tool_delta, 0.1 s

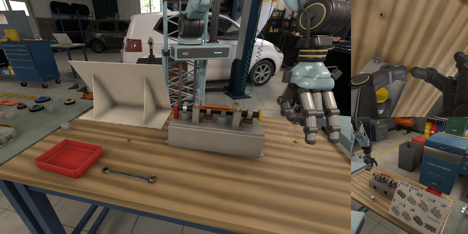R 362 256 452, 1 99 -11, 9 -11 -99, 6, tips 0 -16 158, 30 98 175, 0 13 160, -30 96 176. Base. Camera 394, 0 47 88, 100 0 0

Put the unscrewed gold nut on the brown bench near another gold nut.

R523507523498500507494t500503498i500500500m500494497r500500500 B500500500
